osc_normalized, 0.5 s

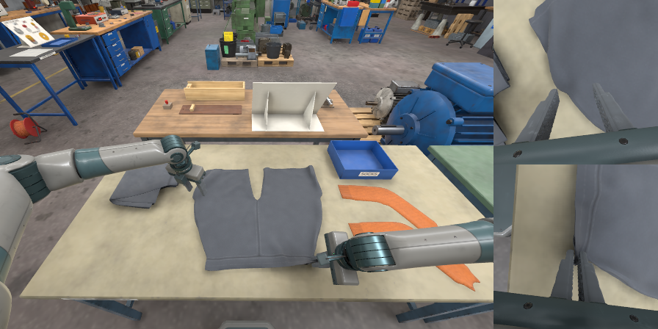R 367 -234 27, 24 17 -96, 97 -2 24, 8. L 630 206 77, 16 -7 -99, -35 -94 1, 58. Base. Head 0 45. Camera 137 0 717, 71 0 -70, 0 -100 0

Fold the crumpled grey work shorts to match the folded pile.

[0.000, 0.000, 0.000, 0.000, 0.000, 0.000, 0.89, 0.702, 0.059, -0.002, -0.037, 0.056, 0.425, 0.05, 0.000, 0.000, 0.000, 0.000, 0.000]
